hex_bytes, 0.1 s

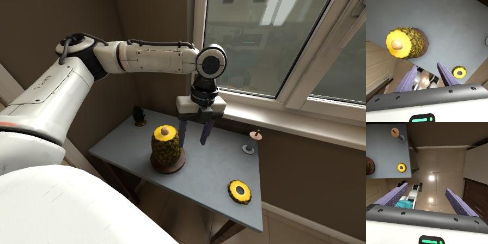R 417 110 44, 0 100 0, 84 0 -54, 128. L 32 327 281, -11 99 -2, 97 12 23, 69. Base. Head 33 40. Camera 523, 0 64 77, 100 0 0

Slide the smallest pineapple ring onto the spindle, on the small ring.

8008008008008008000007668BB8A6800809828A9C800800800800800
